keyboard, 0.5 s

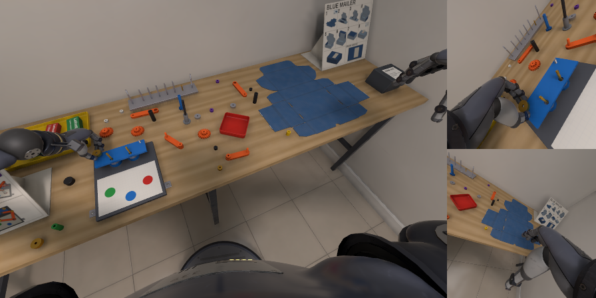R 429 269 320, 0 100 0, -14 0 99, 96, tips 15 -12 123, 21 106 124, 4 106 125, -13 107 122, -28 104 102. L -444 533 346, 0 100 0, -4 0 -100, 21, tips 15 -27 125, 24 -62 125, 6 -63 125, -10 -43 56, -22 -42 51. Base. Camera 1397, 0 83 56, 100 0 0

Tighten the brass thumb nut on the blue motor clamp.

L> z15 thumb 0 10 1 index 0 -12 1 middle 0 -11 1 ring 0 2 4 little 0 2 2
